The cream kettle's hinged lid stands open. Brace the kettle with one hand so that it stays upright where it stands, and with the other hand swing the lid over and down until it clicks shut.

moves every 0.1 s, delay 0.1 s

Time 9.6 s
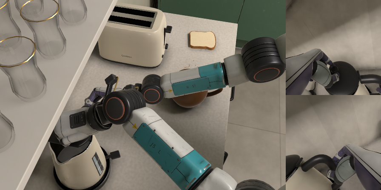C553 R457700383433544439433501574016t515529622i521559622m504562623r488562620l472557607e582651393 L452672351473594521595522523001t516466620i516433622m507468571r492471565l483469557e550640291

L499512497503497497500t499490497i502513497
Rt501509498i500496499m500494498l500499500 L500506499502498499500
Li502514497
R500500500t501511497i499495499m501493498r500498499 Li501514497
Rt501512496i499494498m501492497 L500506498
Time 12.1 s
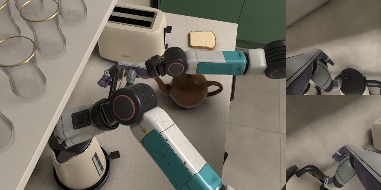C553 R476688401435541436430500571060t515510621i521585623m504585623r488585620l472587605e606670412 L458654343472592528594520528025t515483622i515421623m507465584r491468578l482468570e551638279

hold
hold
R500499500
hold
hold
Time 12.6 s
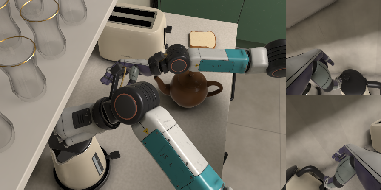C553 R477688402435540435430500571060t515510621i521585623m504585623r488585620l472587605e607671414 L459652343472592529594520528025t515483622i515421623m506464587r491468578l482468570e551637278

L500500501
R501498500
L501499500
L500500499
L500500499
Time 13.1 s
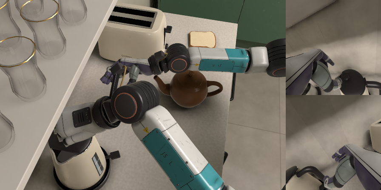C553 R477687402435540435430500571060t515510621i521585623m504585623r488585620l472587605e607670414 L459652343472592529594520528025t515483622i515421623m506464587r491468578l482468570e551637279

hold
hold
hold
hold
hold
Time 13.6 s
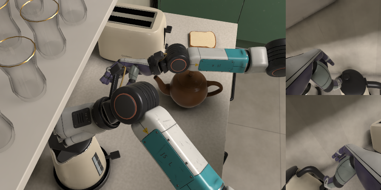C553 R477687402435540435429500571060t515510621i521585623m504585623r488585620l472587605e607670414 L458652343472592529594520528025t515483622i515421623m506464587r491468578l482468570e551637278

hold
hold
hold
hold
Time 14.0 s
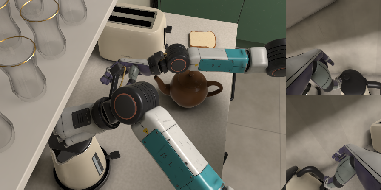C553 R477687402435540435429500571060t515510621i521585623m504585623r488585620l472587605e607670414 L458652343472592529594520528025t515483622i515421623m506464587r491468578l482468570e551637278

hold
hold
hold
hold
hold
hold
hold
hold
hold
hold
hold
hold
hold
hold
hold
hold
hold
hold
R501499501 L501499501
R500500502 L500500502
L500500502
hold
hold
L501499498
hold
hold
hold
L500500500
hold
hold
L501499500
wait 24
R501499500
L500500500
L499500500
hold
hold
hold
R500499500
R501499501
hold
R501500500
hold
hold
hold
hold
hold
hold
hold
hold
hold
hold
hold
hold
hold
hold
hold
hold
hold
hold
hold
hold
R500499500 L500500500
R500500501 L500500501
R500500501
hold
L500499500
R501499499 L500499499
hold
hold
L501500500
hold
R500500500
hold
hold
hold
hold
hold
hold
hold
hold
hold
hold
hold
hold
hold
hold
hold
hold
hold
hold
hold
hold
hold
hold
hold
R500499500
done
